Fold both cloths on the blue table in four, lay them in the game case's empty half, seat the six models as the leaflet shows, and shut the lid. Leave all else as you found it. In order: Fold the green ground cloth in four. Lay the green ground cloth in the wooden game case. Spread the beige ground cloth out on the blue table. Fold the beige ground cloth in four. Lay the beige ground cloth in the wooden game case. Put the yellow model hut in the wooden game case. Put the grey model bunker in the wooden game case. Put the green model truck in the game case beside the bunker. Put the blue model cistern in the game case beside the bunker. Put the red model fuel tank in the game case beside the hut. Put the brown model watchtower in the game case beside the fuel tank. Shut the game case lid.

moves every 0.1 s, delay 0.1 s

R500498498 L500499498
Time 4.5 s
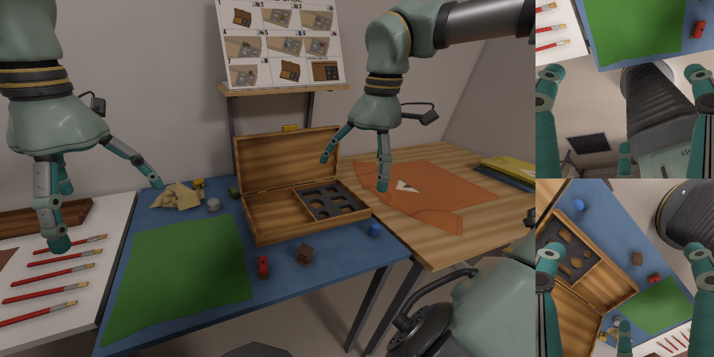C532 R551557352500600500420500440142t500418647i571541647m429541647e592491294 L436550311500600500580500559142t500582647i571459647m429459647e403505250 E463532

B503497495
B511489483
B522477467
B531467452
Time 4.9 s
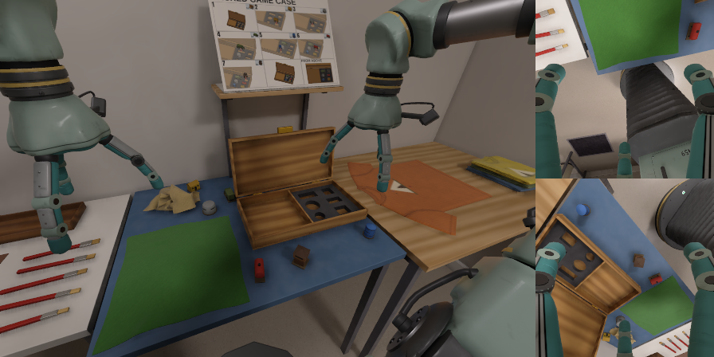C532 R551556352500600501420501440142t500418647i571541647m429541647e591491296 L436550312500600501580499559142t500582647i571459647m429459647e403505250 E463532

R503504508 B536460443
B539458439
B538459441
B533464447
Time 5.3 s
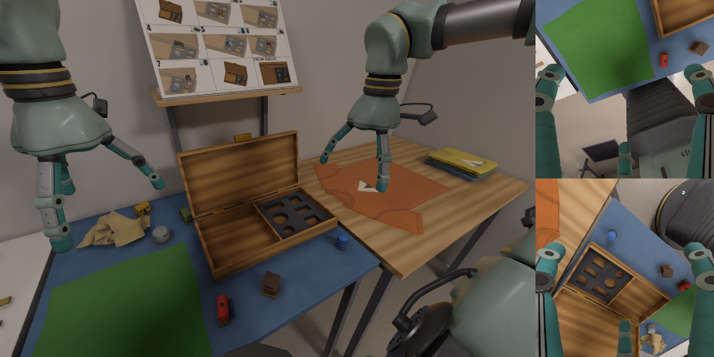C533 R551557352500600499420499440142t500418647i571541647m429541647e590491292 L436551311500600499580500559142t500582647i571459647m429459647e402505244 E463532

B525472459
B515483475
hold
hold
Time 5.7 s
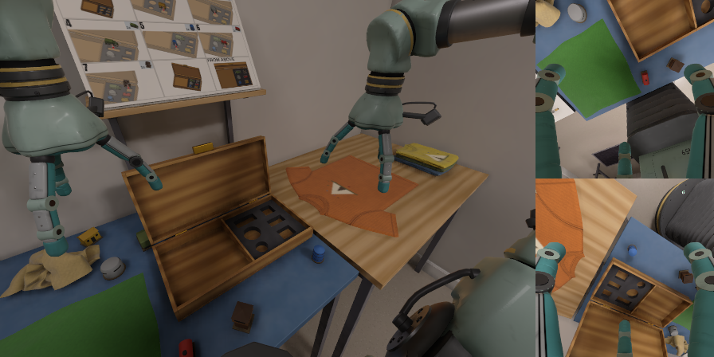C533 R551557350500600499420499440142t500418647i571541647m429541647e591491291 L435550310500600499580501559142t500582647i571459647m429459647e401504247 E463532

hold
hold
hold
hold
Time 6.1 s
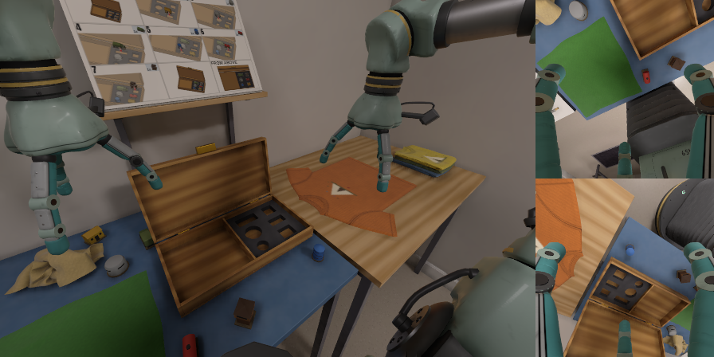C532 R551556352500600500420500440142t500418647i571541647m429541647e592491295 L436550311500600500580500559142t500582647i571459647m429459647e403505251 E463532

hold
hold
hold
hold
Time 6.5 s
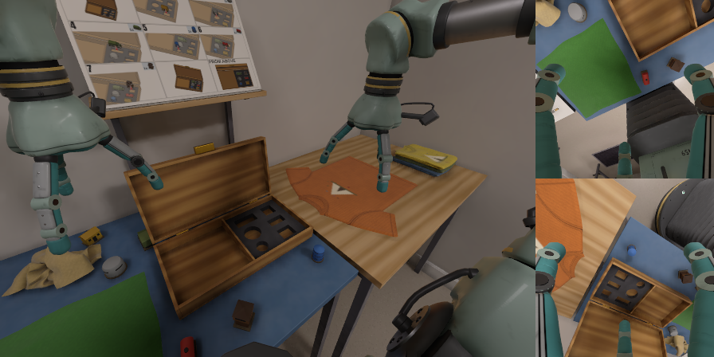C532 R551557351500600500420500440142t500418647i571541647m429541647e592491294 L436550311500600500580500559142t500582647i571459647m429459647e402505250 E463532

hold
hold
R500499499 L500499499 E504501
E522503
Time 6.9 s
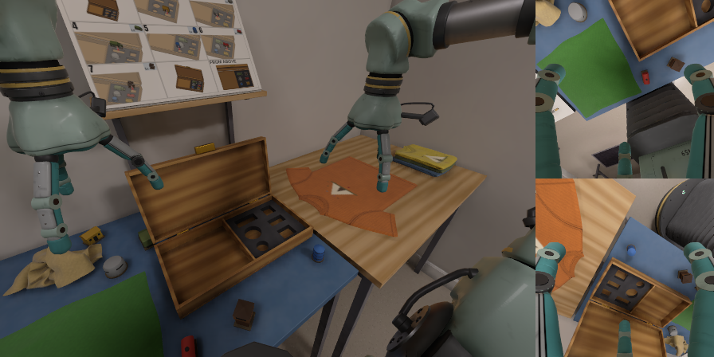C532 R551557352500600500419500441142t500418647i571541647m429541647e592491294 L436550311500600500581500559142t500582647i571459647m429459647e403505251 E464532

E552508
E587514
E615518
E630521
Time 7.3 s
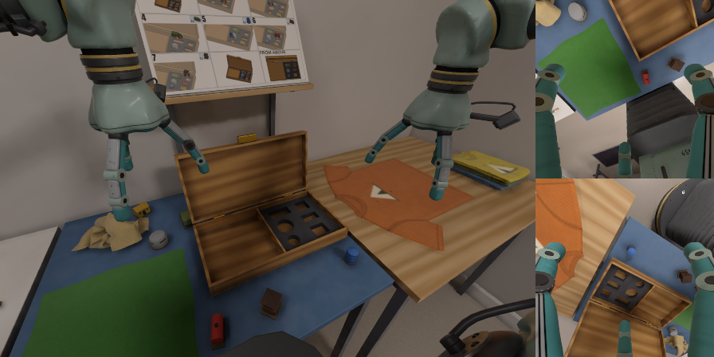C535 R580556336500600500408500461142t500418647i571541647m429541647e606490270 L458549324500600500592500538142t500582647i571459647m429459647e411504273 E477534

E630521
E615518
E586513
hold
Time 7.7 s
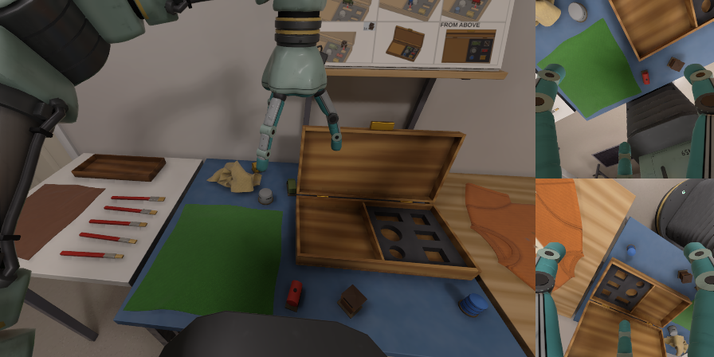C539 R625554279500600500401500514142t500418647i571541647m429541647e614488210 L515547332500600500599500486142t500582647i571459647m429459647e448502312 E508539

hold
hold
hold
hold
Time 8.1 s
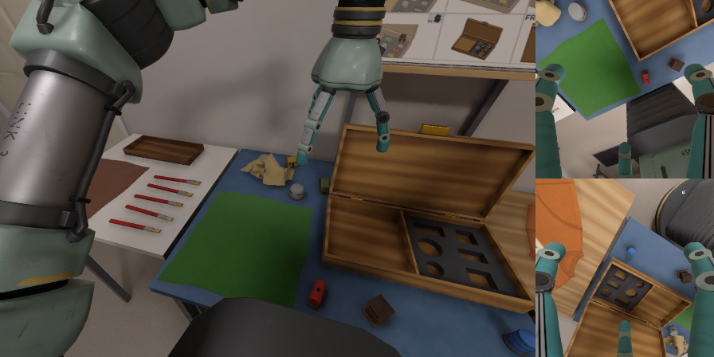C540 R630553264500600500403500526142t500418647i571541647m429541647e611488196 L527547329500600500596500474142t500582647i571459647m429459647e459501317 E515540

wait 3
R499499498
R500500496501501501500
R502502493502501502500
R503505490503502503500
R504508488503502504500
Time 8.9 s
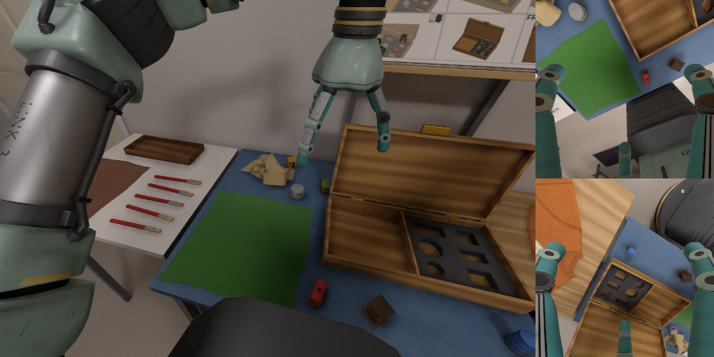C540 R631554263498600501404498527142t500418647i571541647m429541647e611489195 L527547329500600500596500474142t500582647i571459647m429459647e459501317 E515540

R505511486504503505500e513519483
R505514485505503506500e515524479
R504518484506503507500e517530476
R503522484506502508500e519534476
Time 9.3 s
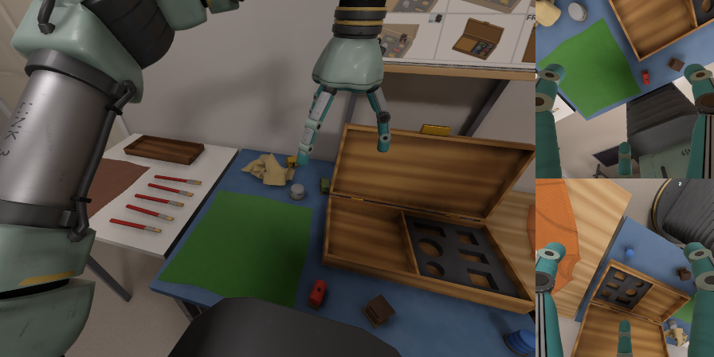C540 R633558259493600506405491530142t500418647i571541647m429541647e614494189 L527547329500600500596500474142t500582647i571459647m429459647e459501317 E515540

R501526486507501509500e520539476
R498530489507500510500e522544478
R494533494508499511500e523549481
R490535499508497512500e525553487
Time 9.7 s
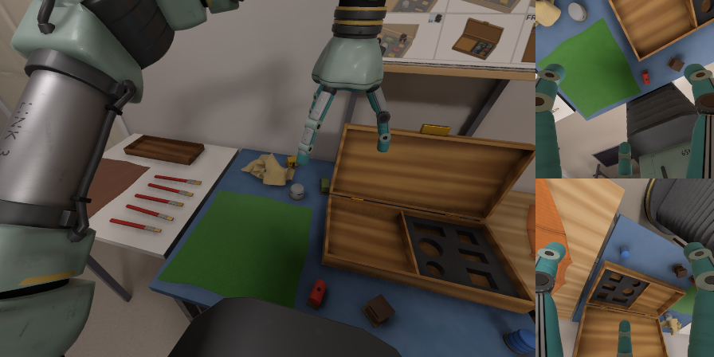C540 R633567255483598514407479530142t500418647i571541647m429541647e620505181 L527546330500600500596500474142t500582647i571459647m429459647e459501318 E515540

R485536505508495513500e526557492
R480536511508493513500e526559498
R475535517508491512500e525558505
R470533523508489511500e525558514
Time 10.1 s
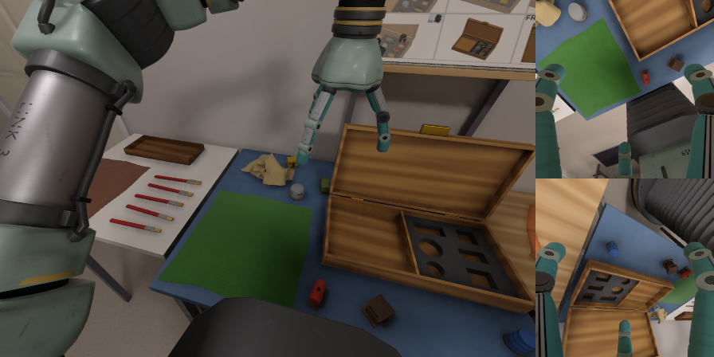C540 R628578257468592521410464522142t500418647i571541647m429541647e628523176 L527547330500600500596500474142t500582647i571459647m429459647e459501318 E515540

R465530529508487510500e524556521
R460525533508485509500e523552530
R457520536507483507500e522547537
R453515537507481505500e521541545
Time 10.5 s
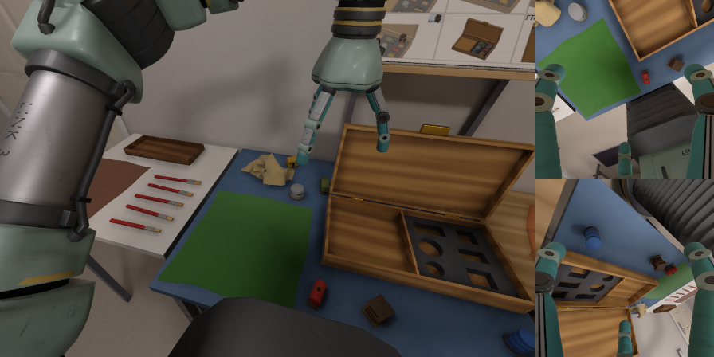C540 R617588266455586524412452506142t500418647i571541647m429541647e635540181 L527547330500600500596500474142t500582647i571459647m429459647e459501318 E515540

R451510538507480503500e518534551
R450505537507479501500e515527555
R451500535507479498500e512518558 Le502501500
R451496531506479496500e509510559
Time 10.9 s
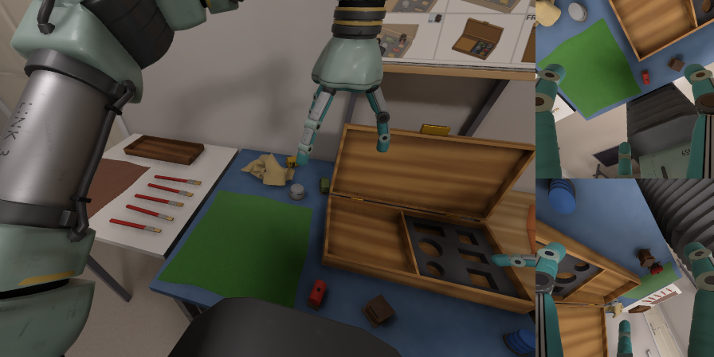C540 R602592278447583519415450483142t500418647i571541647m429541647e641552196 L527547329500600500596500474142t500582647i571459647m429459647e459501318 E515540

R453493528506479494500e505500559 Le502500500
R455491525506479492500e502491559 Le502500499
R459490521506480490500e499486555
R463489518505481489500e497480551
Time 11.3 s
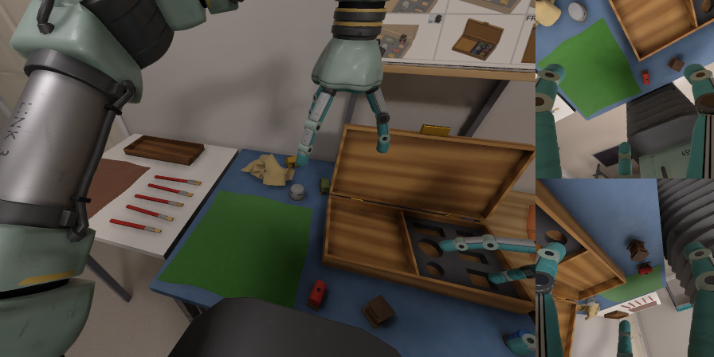C540 R588591287449585512419457461142t500418647i571541647m429541647e643554214 L527547329500600500597500474142t500582647i571459647m429459647e459501317 E515540

R467489514505483489500e494474546
R472489512504485488500e493472541
R476489509504487488500e491471536
R480490507504488488500e491474531
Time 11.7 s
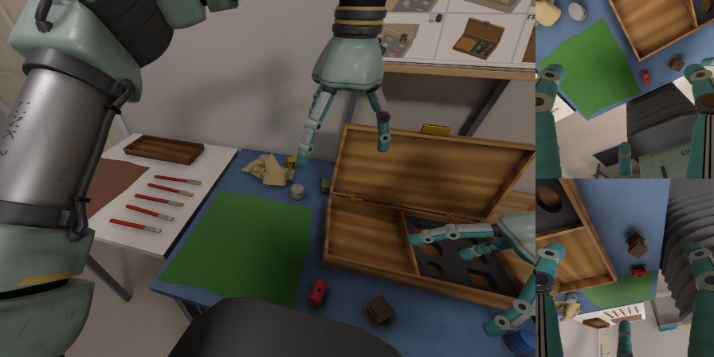C540 R578588292458590508423469444142t500418647i571541647m429541647e642547229 L527547329500600500597500474142t500582647i571459647m429459647e459501317 E515540

R484491505503490489500e490473526
R487492504503491490500e490475522
R490492503502493491500e491478518
R492493502502494492500e492482515
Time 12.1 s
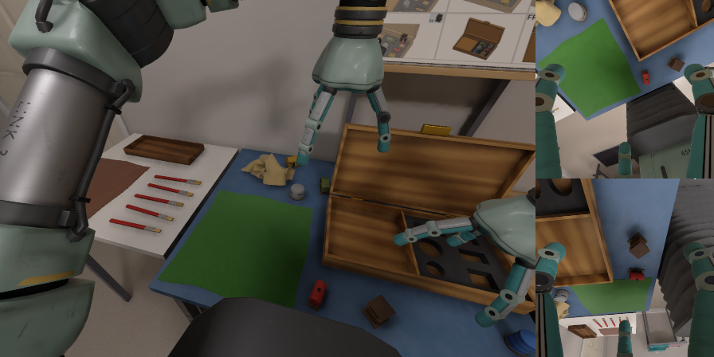C540 R574585294469595507427480435142t500418647i571541647m429541647e639538237 L527547329500600500596500474142t500582647i571459647m429459647e459501317 E515540

R494495501502496494500e493486511
R496496500501497496500
R497497500
hold
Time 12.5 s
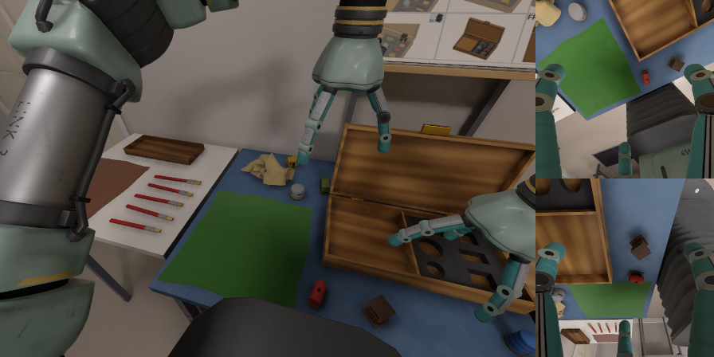C540 R573584294475596507429486431142t500418647i571541647m429541647e637532241 L527546329500600500596500474142t500582647i571459647m429459647e459501317 E515540

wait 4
R497498498
hold
hold
R498498499
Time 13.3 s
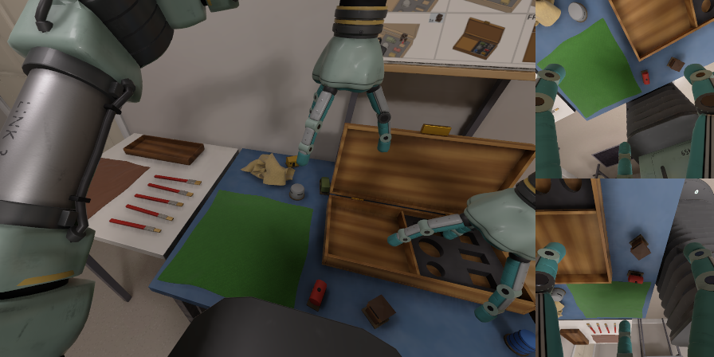C540 R572584294475597507429486431142t500418647i571541647m429541647e637532241 L527546329500600500596500474142t500582647i571459647m429459647e459501317 E515540

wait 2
R494501503500500499500t500508500i493496500m507496500 L493503500500498500500t500492500i493504500m507504500
R488506507500500498500t500512500i490494500m510494500 L487509502500496500500t500488500i489506500m511506500
R476513514500500497500t500511500i490494500m510494500 L475520506500492500500t500489500i490506500m510506500
R465520521499500496500t500509499i491495499m509495499 L464529509500488500500t500491500i491505500m509505500
